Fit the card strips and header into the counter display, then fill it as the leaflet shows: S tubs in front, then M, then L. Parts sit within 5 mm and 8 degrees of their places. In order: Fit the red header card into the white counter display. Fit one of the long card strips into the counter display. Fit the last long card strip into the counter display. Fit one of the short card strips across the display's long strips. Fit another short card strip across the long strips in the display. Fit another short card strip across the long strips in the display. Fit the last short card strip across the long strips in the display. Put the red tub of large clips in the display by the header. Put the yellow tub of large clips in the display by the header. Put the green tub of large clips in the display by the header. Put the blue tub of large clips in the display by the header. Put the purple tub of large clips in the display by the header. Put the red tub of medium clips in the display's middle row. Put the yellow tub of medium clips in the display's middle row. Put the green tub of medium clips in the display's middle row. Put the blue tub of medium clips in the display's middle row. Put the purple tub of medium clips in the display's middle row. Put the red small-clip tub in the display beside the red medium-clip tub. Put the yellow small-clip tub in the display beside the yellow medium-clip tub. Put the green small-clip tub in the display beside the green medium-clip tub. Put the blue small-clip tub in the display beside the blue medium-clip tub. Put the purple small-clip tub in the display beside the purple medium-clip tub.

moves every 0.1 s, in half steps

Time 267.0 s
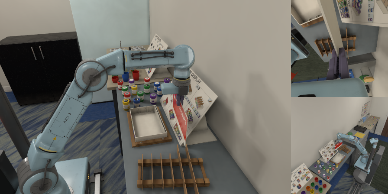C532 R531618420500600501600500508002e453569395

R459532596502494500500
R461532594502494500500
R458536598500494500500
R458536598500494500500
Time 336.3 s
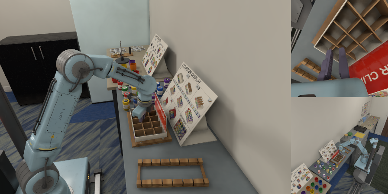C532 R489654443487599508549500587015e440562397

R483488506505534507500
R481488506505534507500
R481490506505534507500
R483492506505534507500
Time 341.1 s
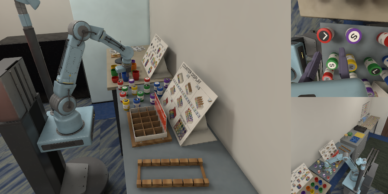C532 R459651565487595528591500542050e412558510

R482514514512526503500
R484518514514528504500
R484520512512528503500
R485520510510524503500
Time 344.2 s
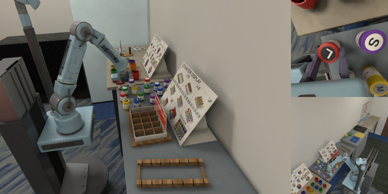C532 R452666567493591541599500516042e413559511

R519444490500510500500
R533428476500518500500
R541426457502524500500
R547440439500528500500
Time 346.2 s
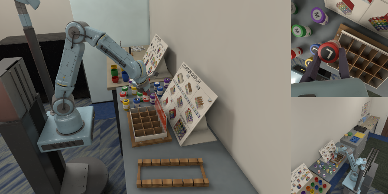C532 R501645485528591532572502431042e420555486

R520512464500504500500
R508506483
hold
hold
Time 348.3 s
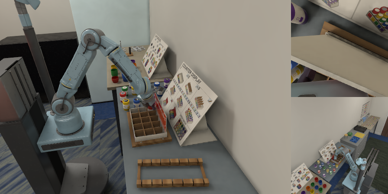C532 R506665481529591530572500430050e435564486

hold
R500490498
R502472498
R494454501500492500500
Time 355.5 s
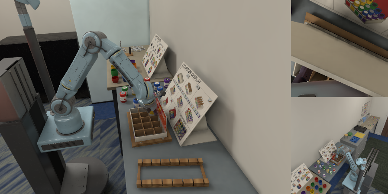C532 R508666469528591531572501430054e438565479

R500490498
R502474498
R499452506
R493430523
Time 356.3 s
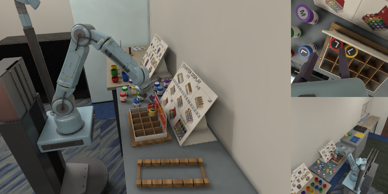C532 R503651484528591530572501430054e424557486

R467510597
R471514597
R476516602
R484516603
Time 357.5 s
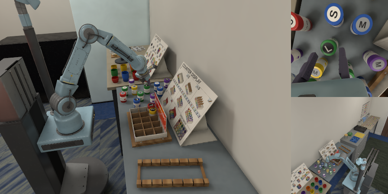C532 R501658543529591530571500430054e422563514

R502498502
hold
hold
R496514502
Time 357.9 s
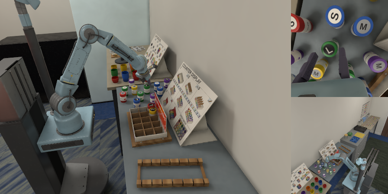C532 R501658543529591530572500430054e422564514

R494528503
R494534503
R494530501
R496522502
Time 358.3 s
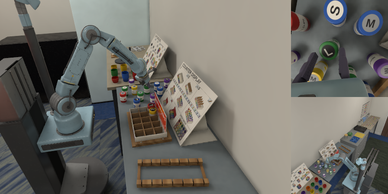C532 R500664544529591530571500430054e424565515

R498516504
R498508504
hold
hold
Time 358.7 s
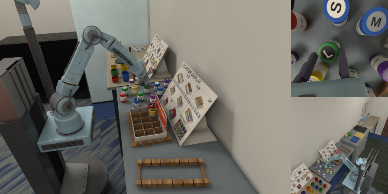C532 R500666545529591530571500430054e425566515

hold
R500500500500500500460
R500500500500500500460
R500500500500500500460
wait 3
R500500500500500500460
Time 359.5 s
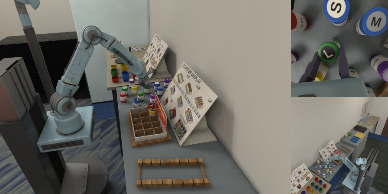C532 R500666545529591530571500430042e425566515

R500500500500500500490
R501492492500500500490
R502476480500500500490
R506458462
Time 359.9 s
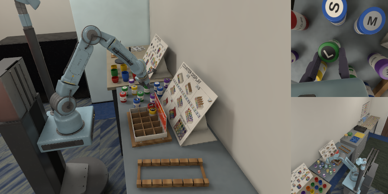C532 R500664543529591530572500430042e424565514

R509444443
R509440427
R508440418
R508446416
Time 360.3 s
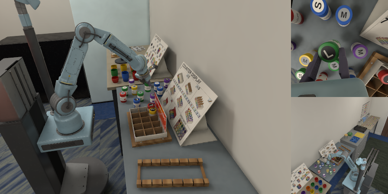C532 R502651528530591530572500430042e420559504

R506450414
R505456408
R503464406
R501472405
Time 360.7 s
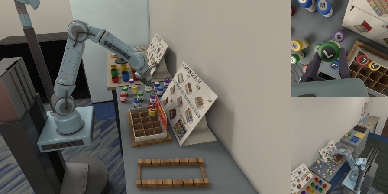C532 R503642508530591530572500430042e417555495

R499480403
R500488399500500502500
R502498398
R504506400
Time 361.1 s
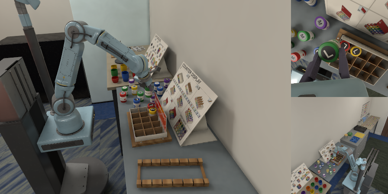C532 R503639486529591530572500430042e418554487

R507514402
R513522405
R517528407
R517528419
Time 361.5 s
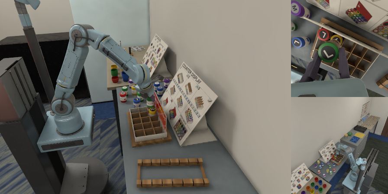C532 R505642468529591531572500430042e426558480

R513526439
R508518463
R504508484
hold
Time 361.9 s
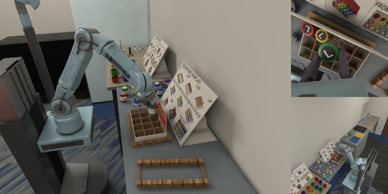C532 R508647456529591530572500430042e431561476

hold
R508514501
R514532502
R514538502
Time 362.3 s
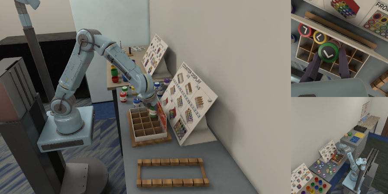C532 R510651456529591530572500430042e434562476

R508536501
R504534500500500498500
R502536500
R498536500
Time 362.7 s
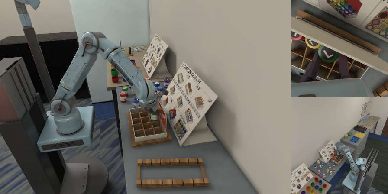C532 R511658456530590530572500430042e438565475

R498536500
R500528500
R502518500
R500510500
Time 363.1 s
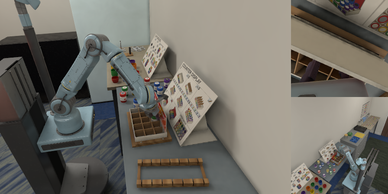C532 R511664456530590530571500430042e441568474

hold
hold
hold
R500500500500500500511
hold
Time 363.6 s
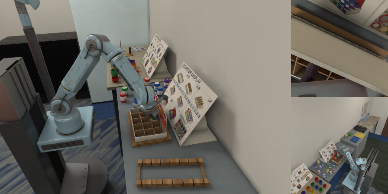C532 R511665456530590530572500430043e441568474

hold
hold
R500492500
R502476498
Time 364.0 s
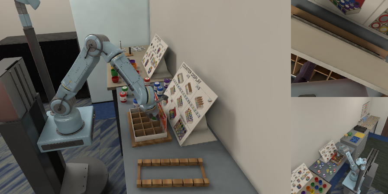C532 R511665456530590530571500430053e441567474

R496458502
R482438512
R468440534
R457462559
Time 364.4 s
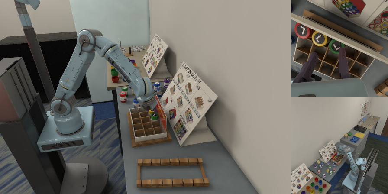C532 R507653460530590530572500430053e433561477

R453488575
R454502581
R456510583
R456514585
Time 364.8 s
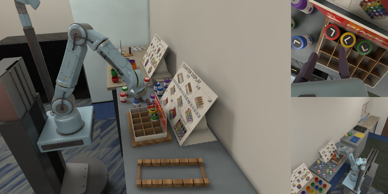C532 R497653477530591530572500430053e422556483

R454516583
R456518581
R462518570
R469516555
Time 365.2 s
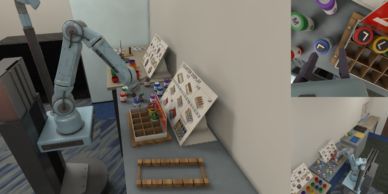C532 R487656494530591530572500430053e414553488

R482512532
hold
R498500502
hold
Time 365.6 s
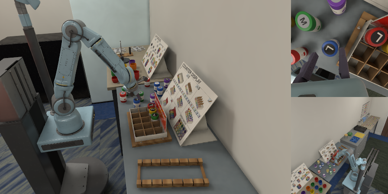C532 R485658498530591530572500430053e413553489

hold
R498514502
R498530504
R498534504
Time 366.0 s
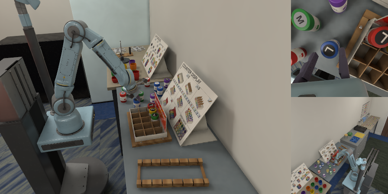C532 R485662499530591530572500430053e416554489

R496528502
R496522502
R498516504
R498508502
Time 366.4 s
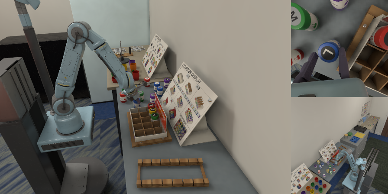C532 R484666499530591530572500430053e419555489

hold
hold
hold
R500500500500500500460
R500500500500500500460
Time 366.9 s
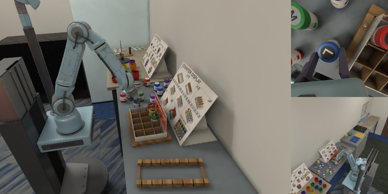C532 R484666499530591530572500430045e419555489

R500500500500500500460
R500500500500500500460
R500500500500500500490
R500500500500500500490
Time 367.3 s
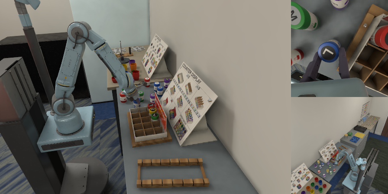C532 R484666499530591530572500430041e419555489

R502488500500500500490
R506468501
R513444493
R522426482
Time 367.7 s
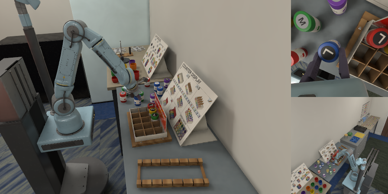C532 R486658498530591530572500430041e415553489

R530422463
R537430444
R539450428
R538468418
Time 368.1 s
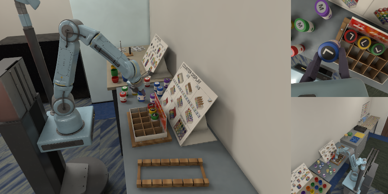C532 R494644485529591530572500430041e412552485

R538482412
R539492406
R537500406
R535504405502500500500
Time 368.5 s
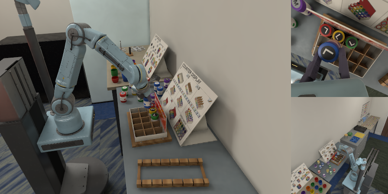C532 R502643465529591531572500430041e421555480

R535508409
R535514411
R531518421498500500500
R525518441
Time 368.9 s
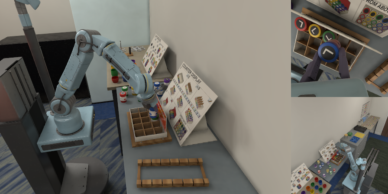C532 R509646447529591531572501430041e433562473

R514514465e529520489
R506508487500500500500
hold
hold
hold
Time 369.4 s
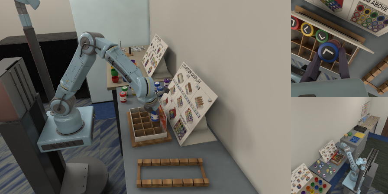C532 R511647444529591531572501430041e437564471

R506516501
R512532499
R512538499
R508534501
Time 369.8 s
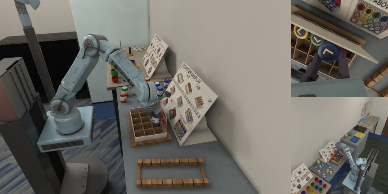C532 R513653444529591531572501430041e440567471

R504534500
R502536500498500500500
R500536500
R500534502
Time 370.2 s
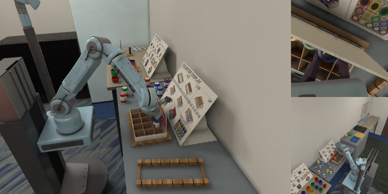C532 R513662444529591530572500430041e444570470

R500528500
R500518498
R500508500
hold
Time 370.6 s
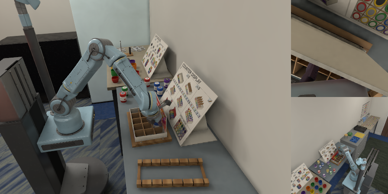C532 R513665444529591530572500430041e446571470

hold
hold
R500500500500500500512
hold
hold
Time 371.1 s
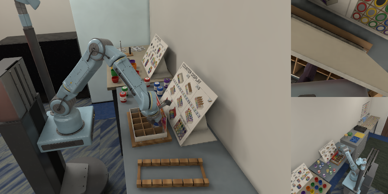C532 R513665444529591530572500430050e446572470

hold
R500498500
R502480498
R502458496
